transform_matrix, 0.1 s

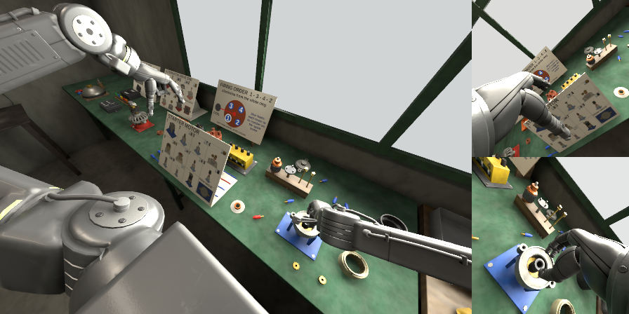R 449 7 145, 2 0 -100, 96 27 2, 31, tips 13 17 105, 20 61 105, 5 61 105, -9 34 55, -18 32 50. L 313 475 449, 0 0 -100, -100 0 0, 81, tips 13 11 103, 20 -89 104, 5 -89 105, -8 -34 56, -18 -33 50. Base. Camera 115 54 661, 55 45 -70, 64 -77 0
right matrix: -0.266 0.964 0.021 0.449 0.964 0.266 0.001 0.007 -0.004 0.020 -1.000 0.145; gripper: 0.031; thumb: 0.013 0.017 0.105; index: 0.020 0.061 0.105; middle: 0.005 0.061 0.105; ring: -0.009 0.034 0.055; little: -0.018 0.032 0.050
left matrix: 0.001 -1.000 -0.001 0.313 -1.000 -0.001 -0.002 0.475 0.002 0.001 -1.000 0.449; gripper: 0.081; thumb: 0.013 0.011 0.103; index: 0.020 -0.089 0.104; middle: 0.005 -0.089 0.105; ring: -0.008 -0.034 0.056; little: -0.018 -0.033 0.050
base: 0.000 0.000 0.000

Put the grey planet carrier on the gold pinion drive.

right matrix: -0.266 0.964 0.021 0.449 0.964 0.266 0.001 -0.013 -0.005 0.020 -1.000 0.152; gripper: 0.030; thumb: 0.013 0.018 0.105; index: 0.020 0.062 0.105; little: -0.018 0.032 0.049
left matrix: -0.004 -1.000 -0.002 0.326 -1.000 0.004 -0.002 0.463 0.002 0.002 -1.000 0.438; gripper: 0.071; thumb: 0.013 0.001 0.104; index: 0.020 -0.081 0.105; middle: 0.005 -0.080 0.105; ring: -0.008 -0.034 0.055; little: -0.018 -0.033 0.051
